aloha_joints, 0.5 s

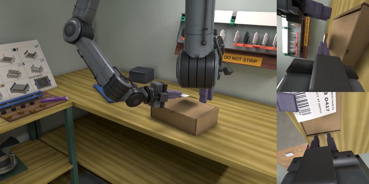R joints -9 12 -45 109 28 -95 -85, 283 -67 133, 0 0 -100, 97 23 -1, 29. L joints -28 5 -63 75 69 25 -69, 212 22 134, 99 -3 -16, -16 -4 -99, 0. Torso joints 638. Base. Camera -419 -751 512, 47 81 -35, 87 -50 0
[-0.490, 0.082, -1.101, 1.311, 1.197, 0.435, -1.199, 0.00, -0.151, 0.209, -0.781, 1.899, 0.494, -1.660, -1.492, 0.31, 0.638, 0.000, 0.000, 0.000]

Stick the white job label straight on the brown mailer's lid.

[-0.480, 0.056, -1.077, 1.244, 1.182, 0.442, -1.166, 0.00, -0.111, 0.187, -0.843, 1.858, 0.491, -1.656, -1.436, 0.31, 0.638, 0.000, 0.000, 0.000]
